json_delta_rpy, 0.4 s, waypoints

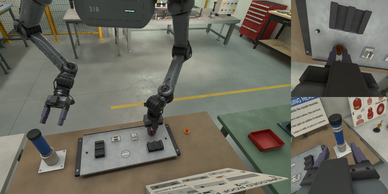R 283 -294 181, 89 -11 -45, -12 -99 0, 72. L 228 182 46, 0 0 -100, 21 -98 0, 23. Base. Camera 751 101 758, -75 5 -66, 2 100 5

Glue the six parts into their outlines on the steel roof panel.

{"right": {"position": {"x": -0.3, "y": 0.0, "z": -0.2}}, "left": {"position": {"x": -2.5, "y": 15.6, "z": 41.0}, "rotation": {"roll": 0.0, "pitch": 0.0, "yaw": -0.1}, "grip": 0.33}, "base": {"forward": -0.1, "left": 0.0, "turn_left": 0.0}}
